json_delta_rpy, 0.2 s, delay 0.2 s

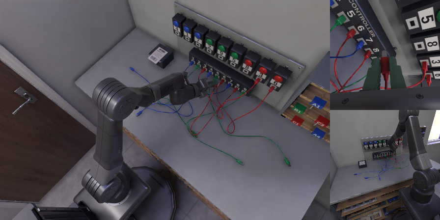R 743 -67 229, 87 -27 -41, 30 -36 88, 13. Base. Camera 229 -345 1145, 25 37 -90, 66 -74 -12

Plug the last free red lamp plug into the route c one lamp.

{"arm": {"position": {"x": 27.9, "y": -21.9, "z": 7.9}, "rotation": {"roll": -7.6, "pitch": -5.1, "yaw": -4.5}, "grip": 0.00}}
